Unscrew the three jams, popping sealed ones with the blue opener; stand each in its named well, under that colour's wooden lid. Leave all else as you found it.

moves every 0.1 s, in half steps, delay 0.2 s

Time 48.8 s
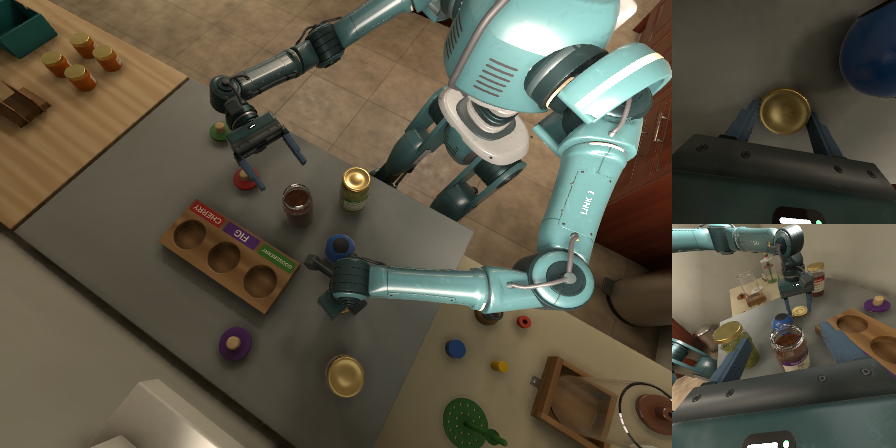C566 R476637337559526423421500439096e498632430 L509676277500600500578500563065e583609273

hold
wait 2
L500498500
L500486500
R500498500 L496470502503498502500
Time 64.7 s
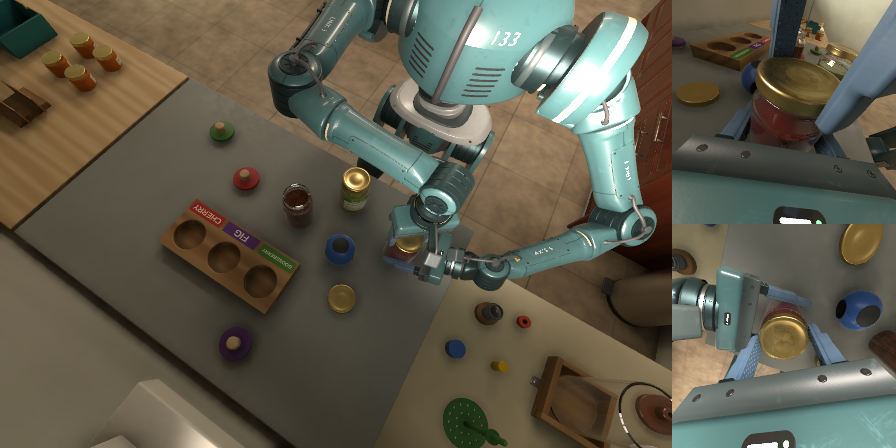C566 R543648304501600500401501488065e486593353 L535663307411526537539500592070e655639310

R501500498500470500500
R503500499500444500500
R502500501500418500500
R502500501501418498500
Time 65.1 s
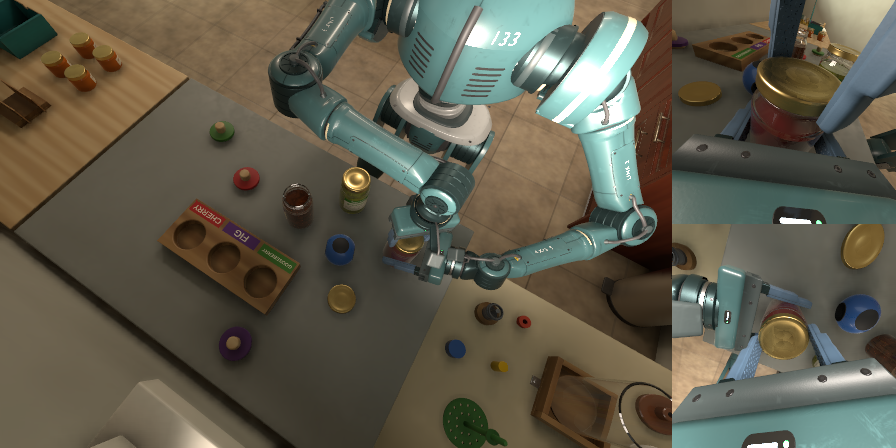C566 R543648304500600500402500479065e486593353 L535663307410526536537500593070e655639310

R502500501503438499500
R502500501502456501500
R502500501500462500500
R502500501501462498500
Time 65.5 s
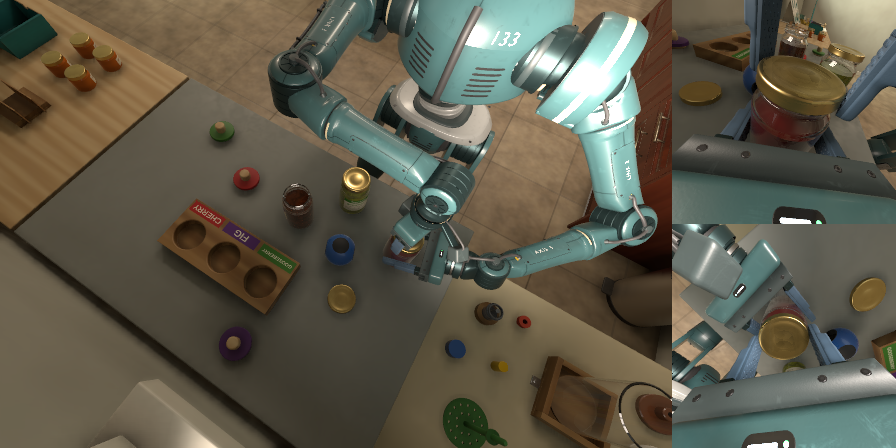C566 R542648304500600500425500434065e486593353 L535663307410526536537500593070e655639310

R502500501503462499500
R503500502502446501500
R502500501503420499500
R502500501503404499500
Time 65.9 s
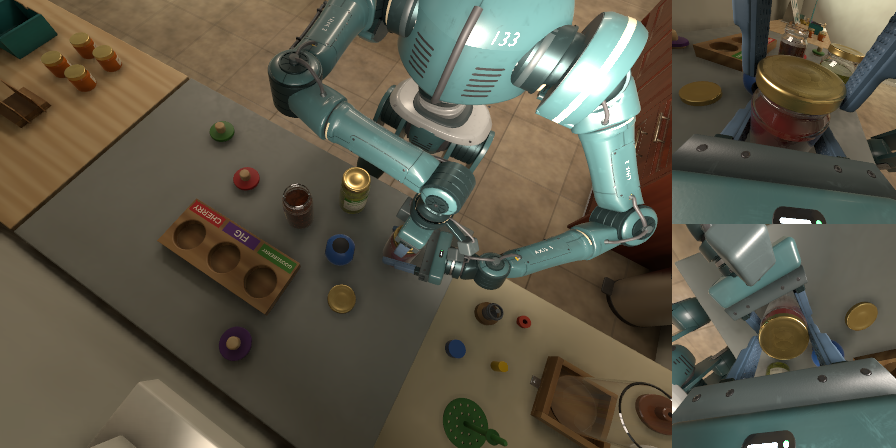C566 R542648304500600500441500419065e486593353 L535663307410526536537500593070e655639310

R502500501503404499500
R503500502503418499500
R503500502503440499500
R502498501503462499500
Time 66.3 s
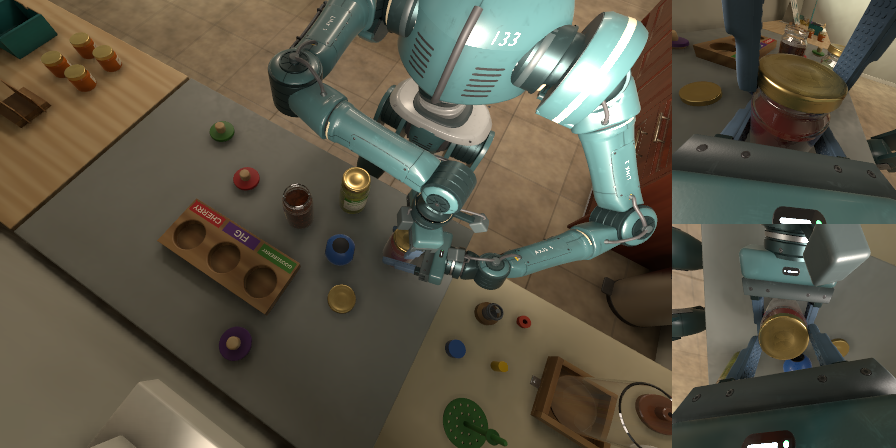C566 R542647304500600499503499400065e486592353 L535663307410525536537500593070e655639311

R502490501503484499500
R502488501
hold
hold
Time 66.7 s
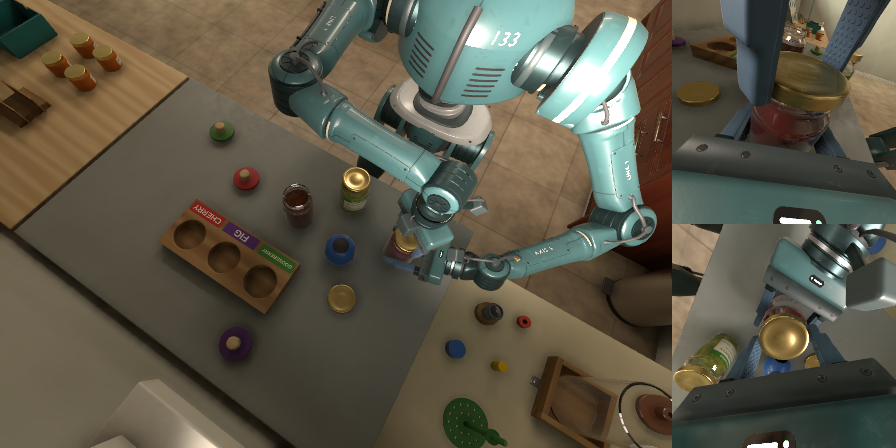C566 R543646304500600500533500406065e486592353 L535663307411526537539500592070e655639310

hold
hold
L500498500
hold
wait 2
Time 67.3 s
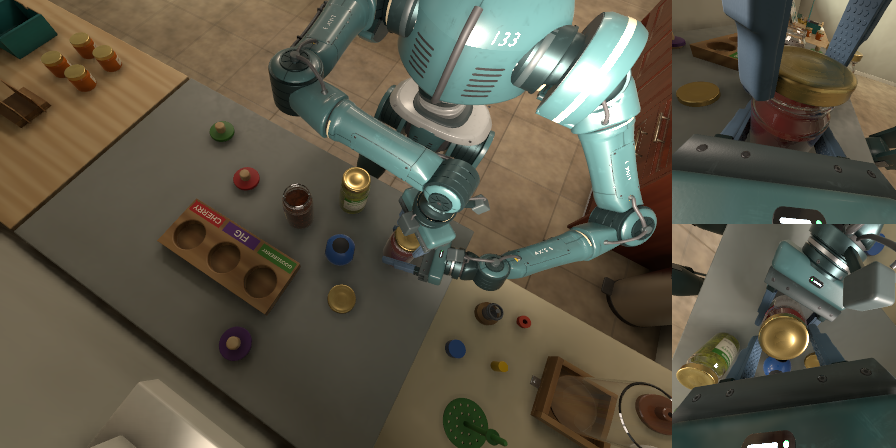C566 R543646304500600501533501406065e486592353 L535663307411526538539500592070e655639310

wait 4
L500498500500500500526
L500500500
hold
R500500500
hold
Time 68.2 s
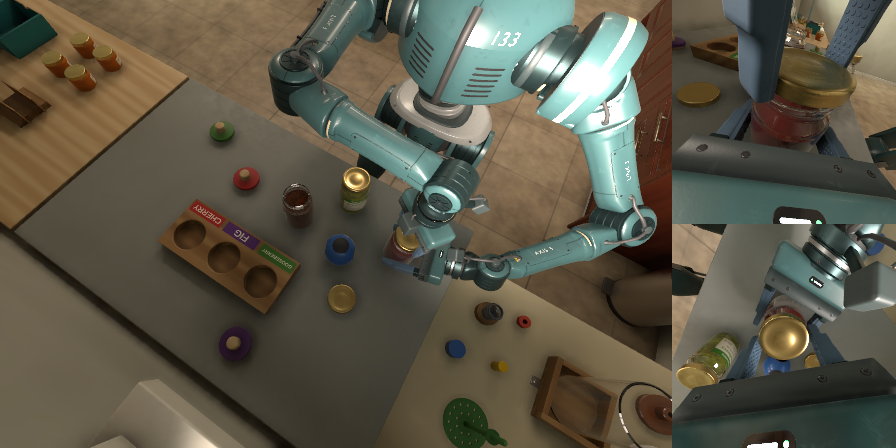C566 R543645304500600501533501406065e486591353 L535663307411526537539500592081e655639310

hold
hold
R500490500 L503500499
R499472502 L505500499
R482466519 L509494496
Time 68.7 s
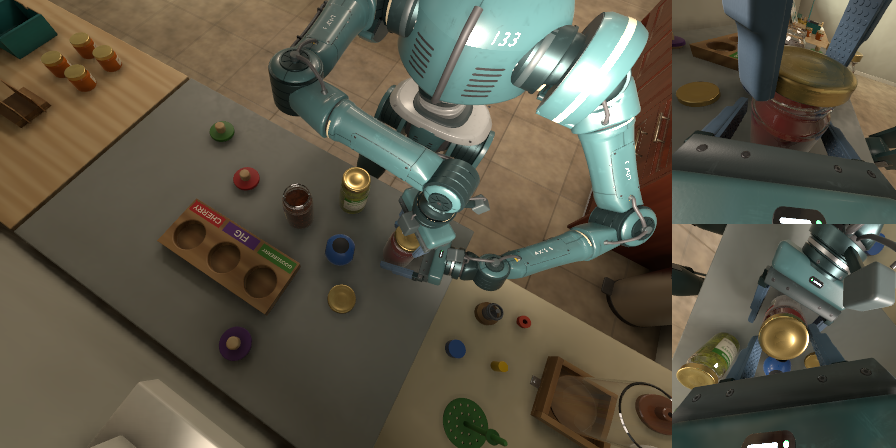C566 R543645304500600501533501406065e486591353 L535663307411526538539500592096e655639310

R458472548 L512488495
R439484564 L515482495
R433494572500500500500 L515480495
R433498575 L516482493
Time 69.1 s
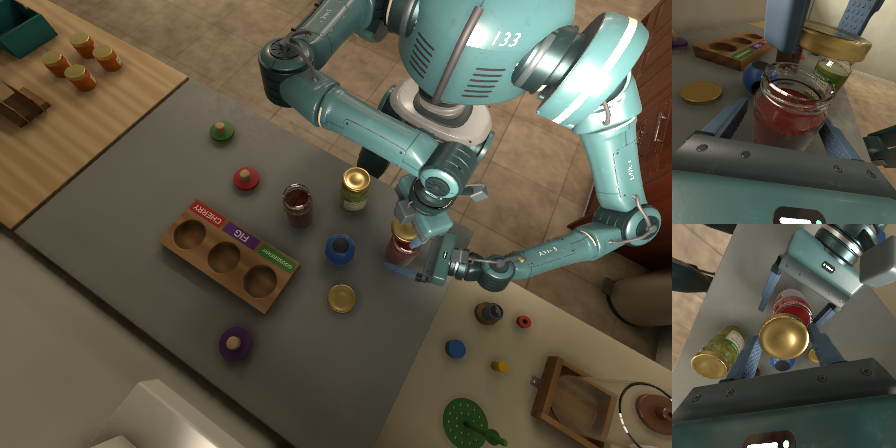C566 R540640307500600500533500406065e481588356 L537663306411526537539500592096e656638310

R433500575 L515482495
R431502575 L515480495
R432502576 L513480494
R432500576 L513480494
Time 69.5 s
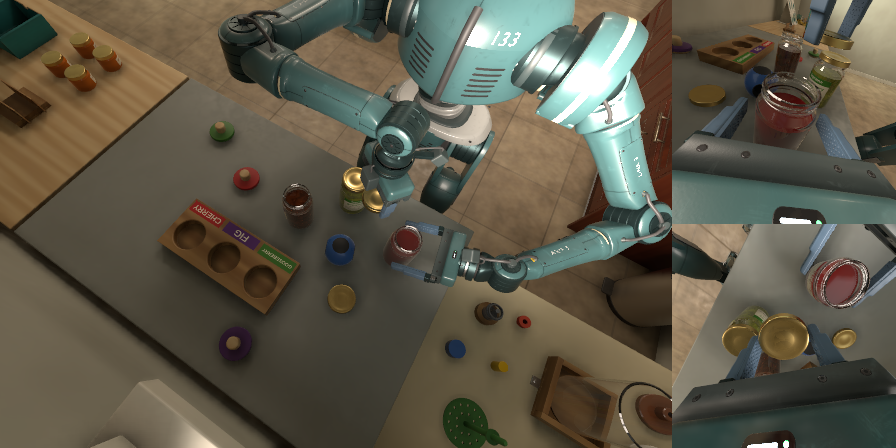C566 R526638323500600499533499406065e464589370 L540658305411526537539500592096e659634310

R433500575 L515478495
R431502575 L513478494
R431506575 L512478495
R435518571 L512478495
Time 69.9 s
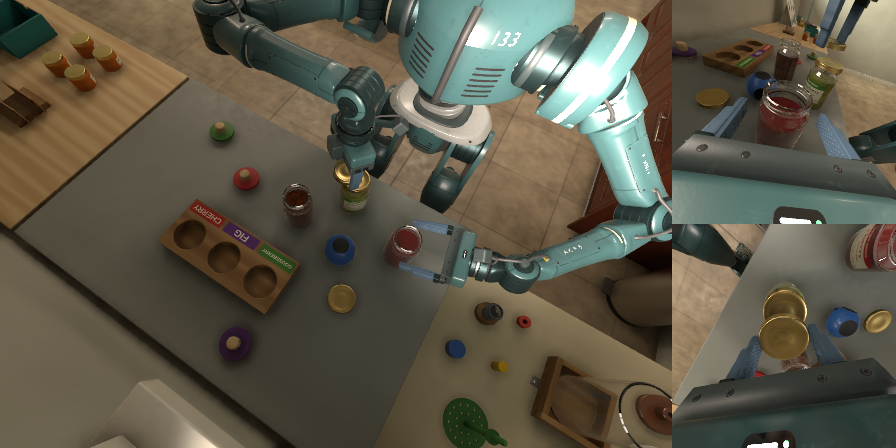C566 R509639341500600499533500406065e451590389 L543653303411526537539500592096e662631310

R440534567 L512478495
R454558552501500498500 L512478495
R473582531 L512478495
R487594514e499530525 L512478495
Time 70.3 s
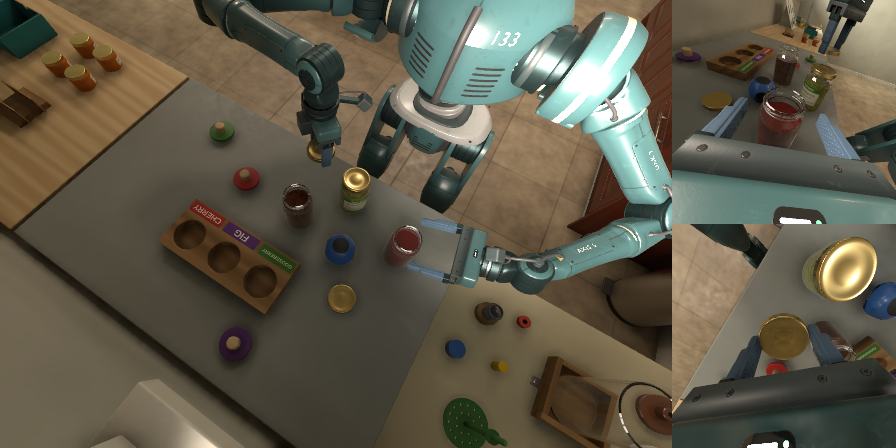C566 R494643357500600500533500406065e444593413 L546648302411526537539500592096e665628310

R497598505 L510478494
R499592502 L511480493
R500578500 L512480495
R501556498 L511482497
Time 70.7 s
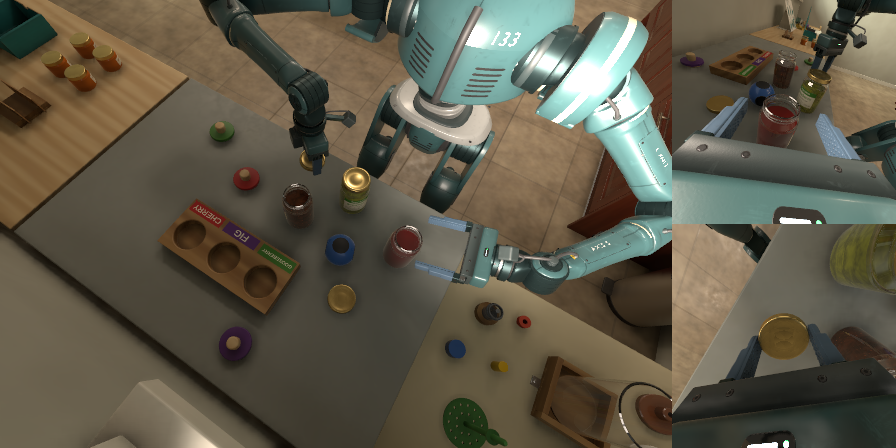C566 R490663361500600500533500406065e444600420 L549643301411526537539500592096e667624310

R501532498 L506488497
R500514500 L504492498
hold
hold
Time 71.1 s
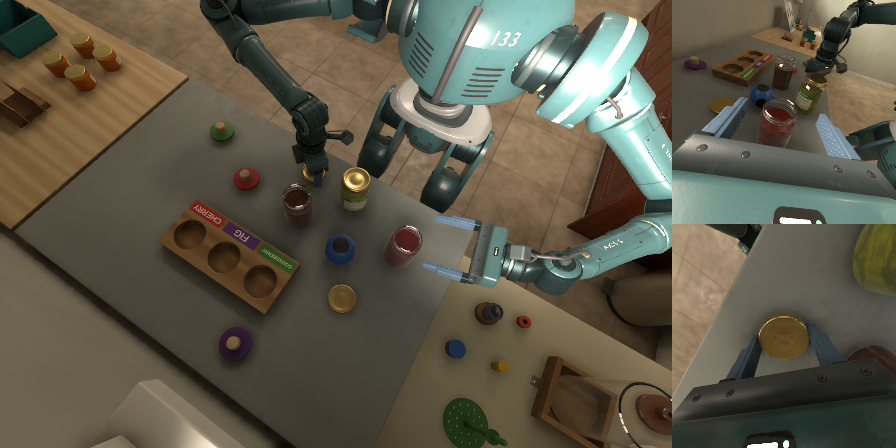C566 R490675361500600499533499406065e445606419 L551640300411526537539500592096e669622310

hold
R500500500500500500500
hold
hold
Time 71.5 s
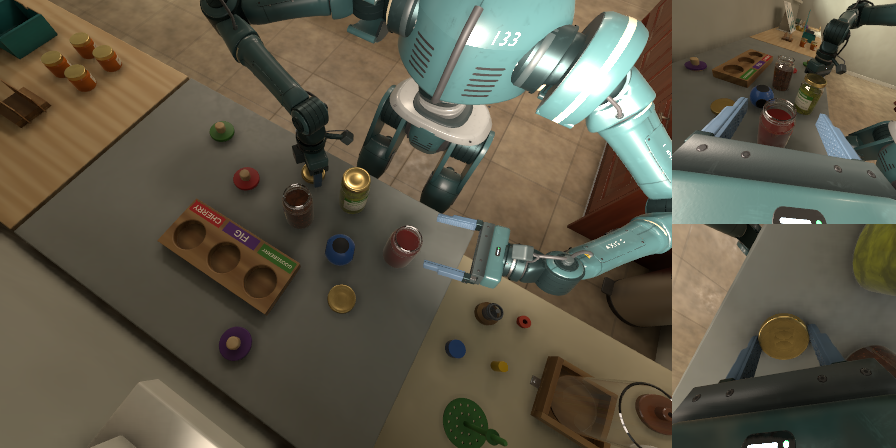C566 R490675361500600499533499406065e445606419 L551639300411526537539500592096e669621310

hold
R500500500500500500521 L500500500500500500492
hold
hold
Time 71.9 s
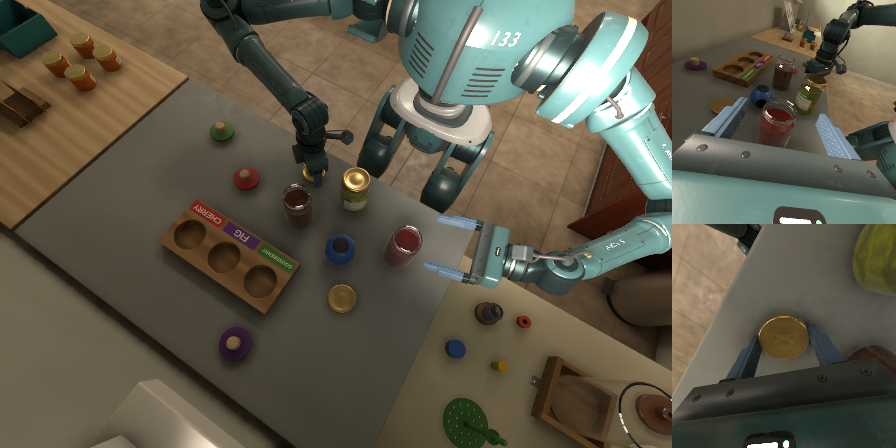C566 R490675361500600499533499406066e445606419 L551639300411526537539500592096e669621310

hold
R500498500
R500486500 L494500506495504497500
R501472498501502498500 L490498513491508492500
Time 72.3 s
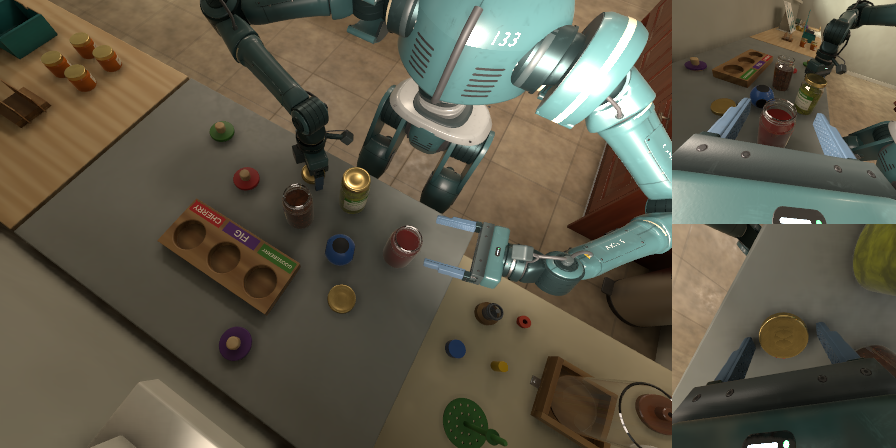C566 R490675361500600499533499406086e445606419 L551639300411526537539500592088e669621310

R506458497497508489500 L482494522485512489500
R512450495494516478500 L476492530480516486500
R515460495494520471500 L474492533476518481500
R515474490495522469500 L472492532476518481500
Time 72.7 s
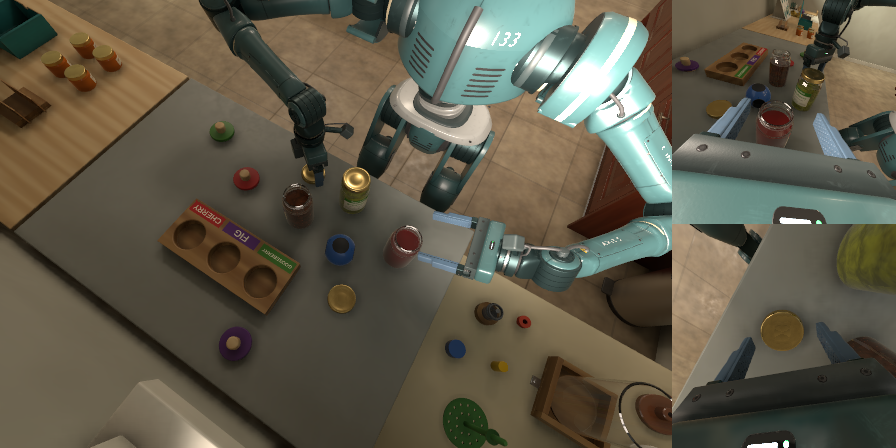C566 R491668361506600498529496404086e444604421 L548638304416534541545505589088e666621307

R515480490495522469500 L472492532476520481500
R515480490495520469500 L475492532476520481500
R515480490493520468500 L475490532476520481500
R515478490493520468500 L475490532476520481500
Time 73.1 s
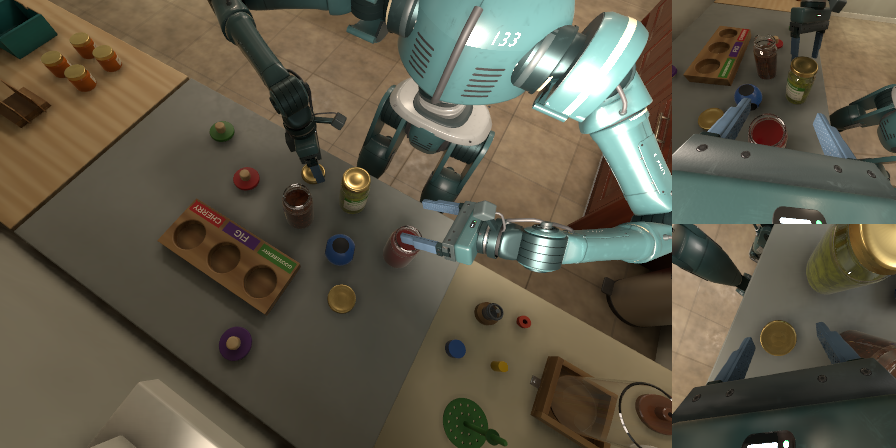C566 R494662359525596492513488402086e444602429 L543637310427551545558512581088e656621299

R514478492493522468500 L473490531476520481500
R514478492495522469500 L473490531476520481500
R513478489494520471500 L474490529475518483500
R513478489492520470500 L474490529475518483500
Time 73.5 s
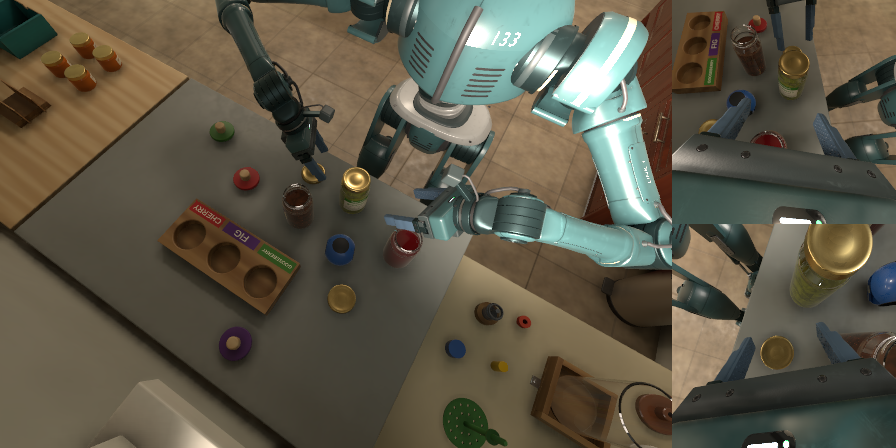C566 R498657357545587482494482402086e445601437 L537635317442569544571517568088e641619291

R513476489493522468500 L474488529476520481500
R512476491495522469500 L474488529476520481500
R512476491495520469500 L474488529476520481500
R513476489493520468500 L475488527476520481500
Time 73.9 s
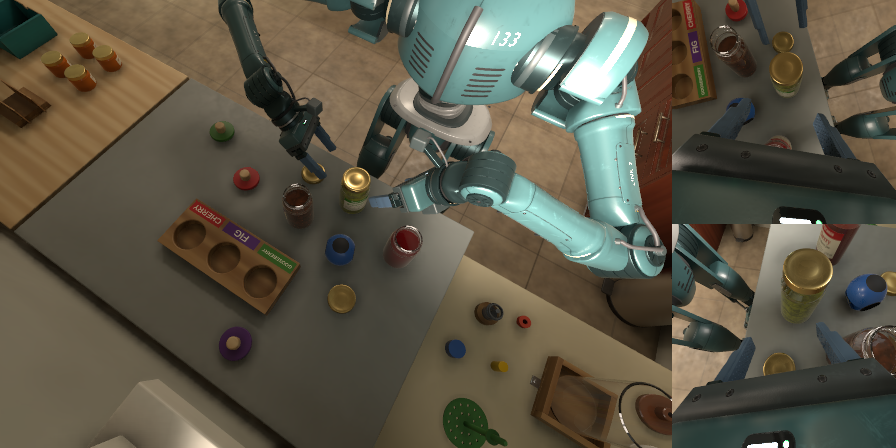C566 R501651355562572467471482406086e447601443 L530632325461585535584517551088e622614286

R512476488493522468500 L474488529476520481500
R509474489492520470500 L474488529475518483500
R511474490492520470500 L475486527475518483500
R511476490495520469500 L473486526476520481500
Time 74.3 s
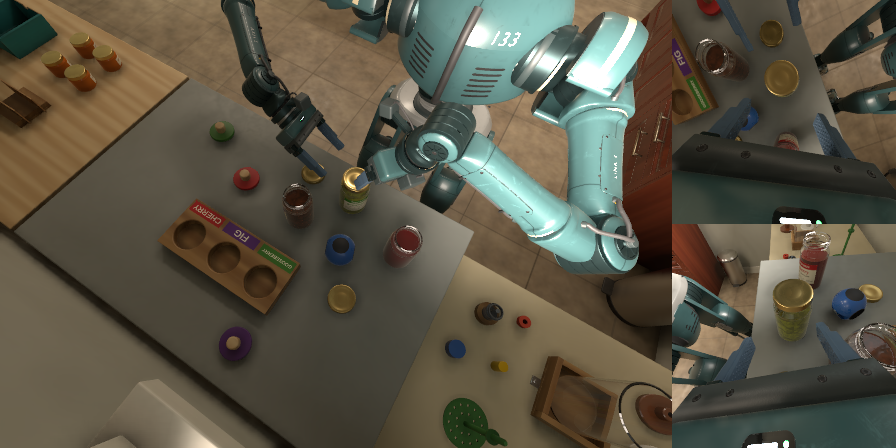C566 R503646352570554454453487413086e449600448 L524629331478595523593513535088e602605286

R508476491495520469500 L473486526478520482500e426442528
R506476490494520471500 L473486526478518482500e435430532
R507480492494516478500 L481488521482514487500e453438528
R505486496496510484500 L487492514488510493500e472458521
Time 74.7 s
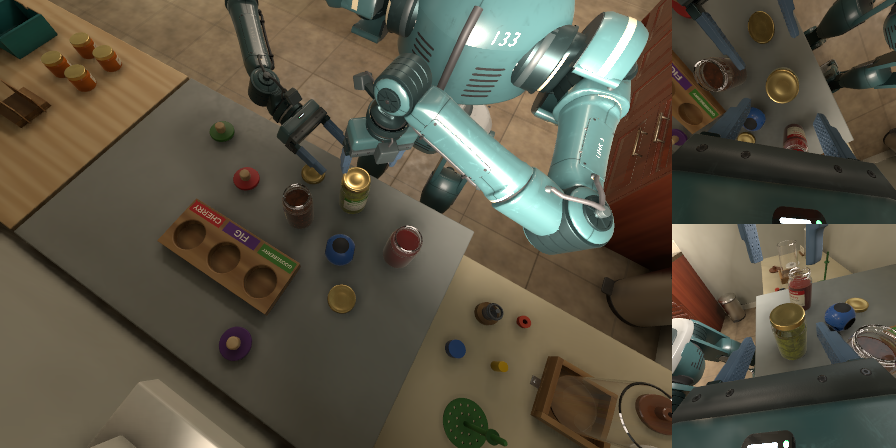C566 R505641350573535441438495422086e450600452 L519626337494600507598504519088e584594291

R504492498498506492500 L493496505495506497500e487480511
L497498501
R500500500
hold
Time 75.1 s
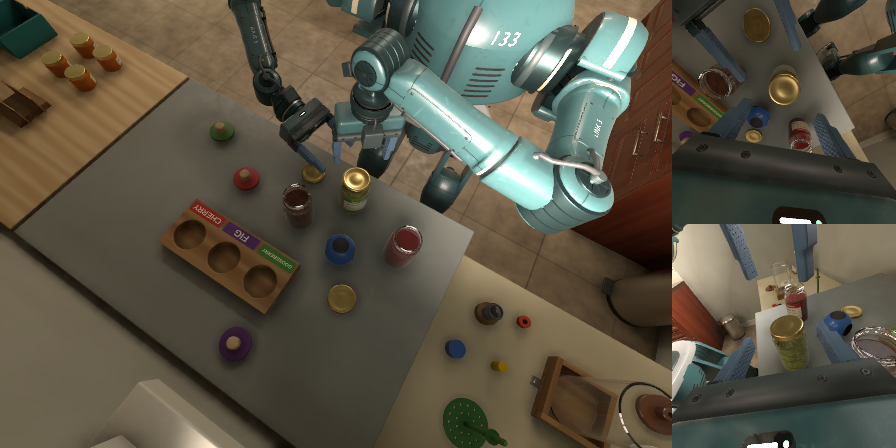C566 R506638349571526435432500426086e451600454 L516625339500600499599500513088e576584296

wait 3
R508512493501500498511 L500512500
R519528483 L500528500
R532550470 L500546500
R541564461e487550439 L497560501
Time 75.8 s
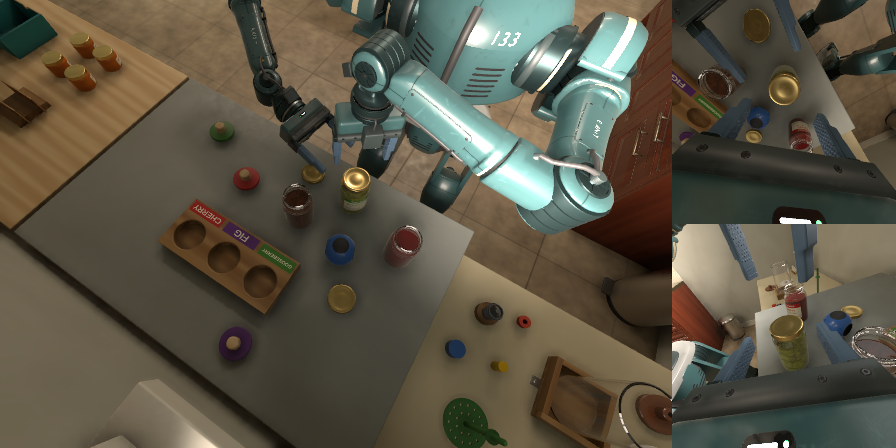C566 R506639349571526435432500426091e451600453 L516626339500600500599500512088e576584296

R545568459e492554435 L499566502
R542564460e499556439 L500562500
R536556466e504552449 L500552500
R530544473e506540462 L500542500
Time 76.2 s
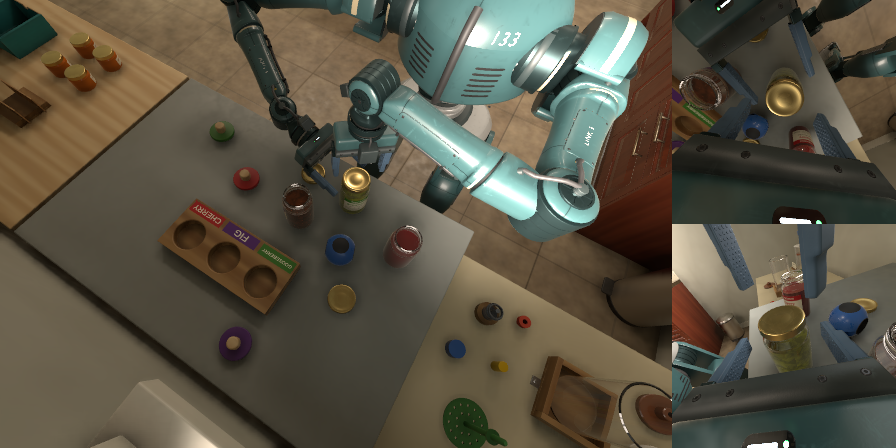C566 R514652341571526435432501426097e448611441 L516638339500600500599500512088e576591295

R520530482e506528474 L500528500
R512518491e503514483 L500518500
R505508496 L500508500
hold
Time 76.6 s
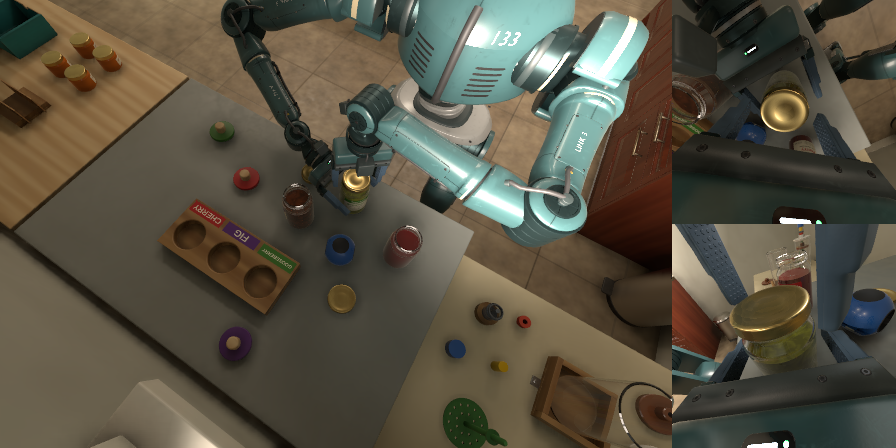C566 R521662335571526435432501426097e450621432 L516647339500600500599500512088e577596295

hold
hold
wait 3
R500500500498500499461 L500500500501500498466
hold
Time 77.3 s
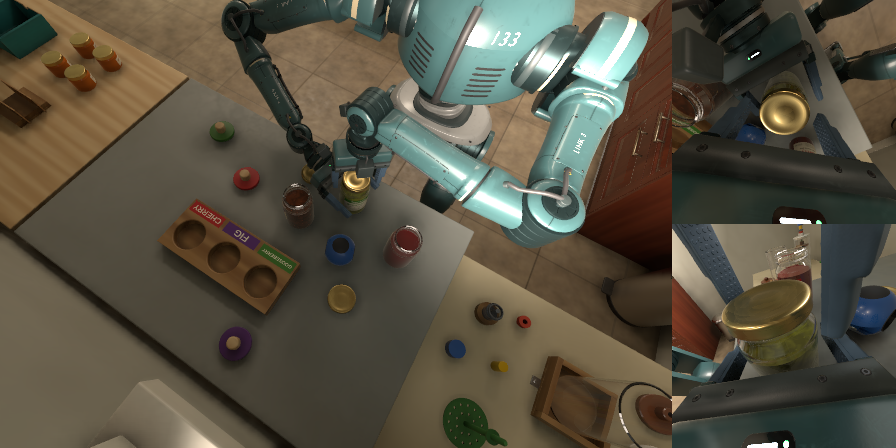C566 R522663334571526435432501426097e450621431 L516649339500600500599500512088e577596295

R500500500500500500500 L499500502500500500500
hold
hold
hold
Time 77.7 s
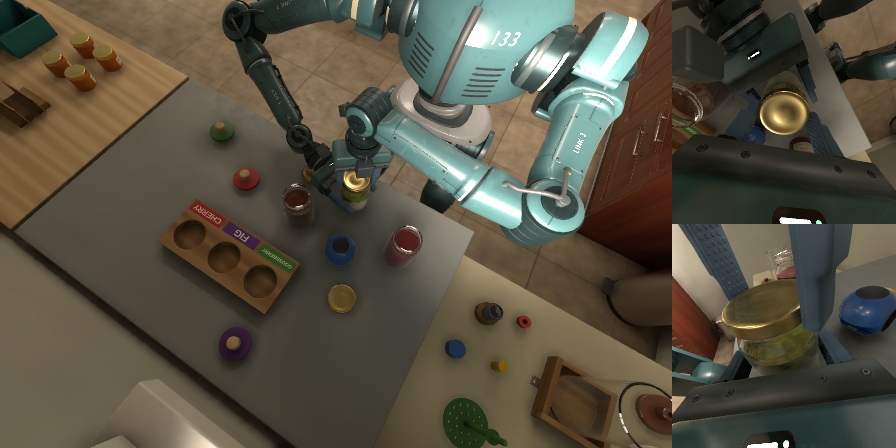C566 R522663334571526435432501426073e450622431 L516649339500600500599500513066e577596295

hold
hold
L500500500500488500500
L498500499500470500500
L498498499500444500500
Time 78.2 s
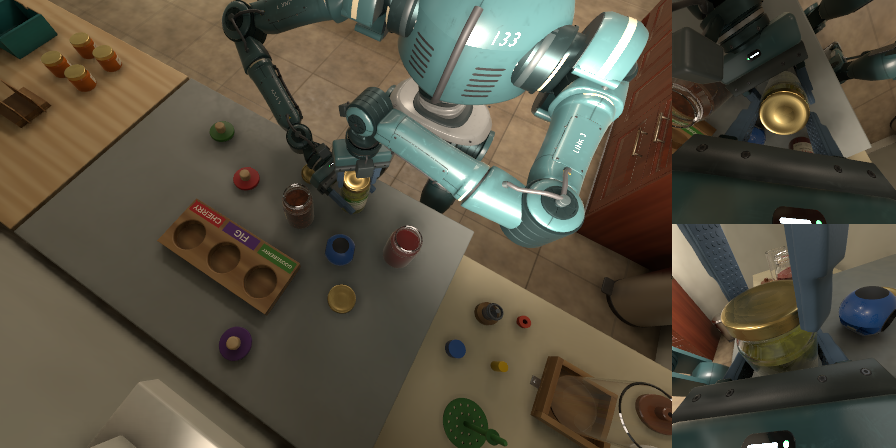C566 R522663334571526435432500426070e450621431 L516649339500600500599500513065e577596295

L498498499500418500500
L498498499499402502500
L498498499499396502500
L497498498500394500500
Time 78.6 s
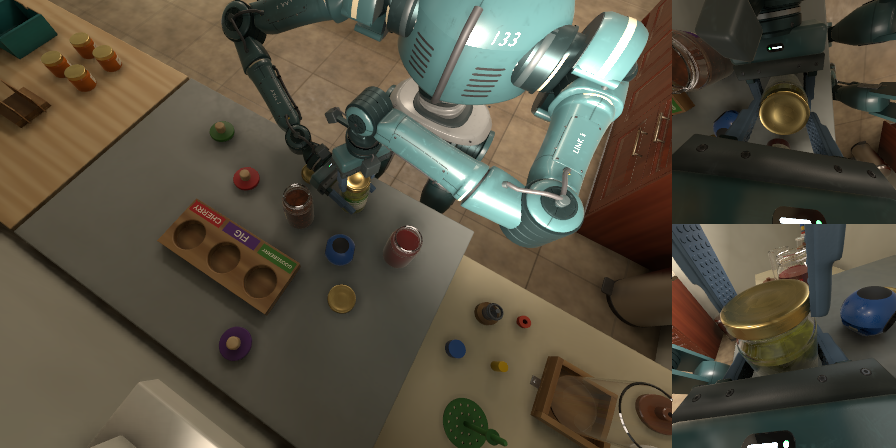C566 R522663334572526436434501425070e450621431 L516648340501600500584499555065e577596295

L497498498500394500500
L497498498497396501500
L498500496497402501500
L498500496499416502500
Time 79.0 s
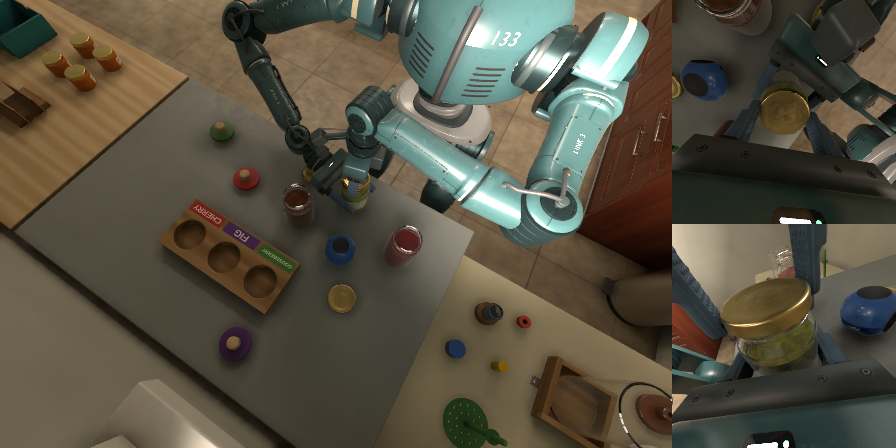C566 R522663334573525436434501425070e450621431 L516648340501600501523499597065e577597295

L498500496499438502500
L496496495499460502500
L498490496
L498488496
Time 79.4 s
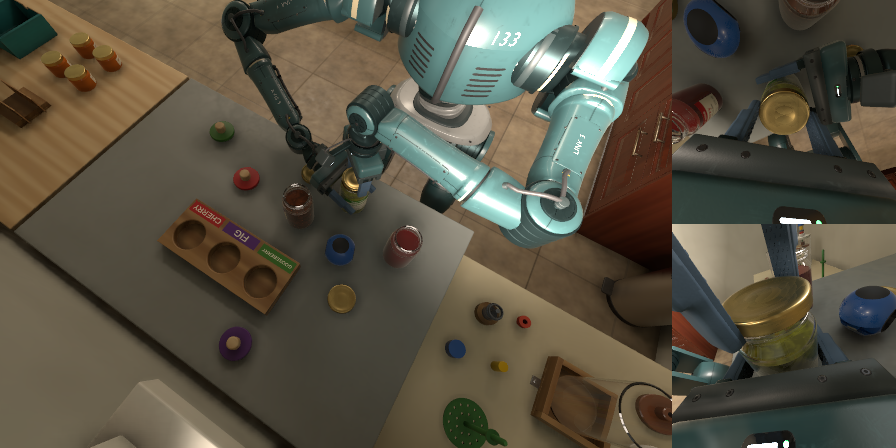C566 R522663334571526435432501426070e450621431 L516648340500600501471499596065e577597295

L499492497
hold
hold
hold
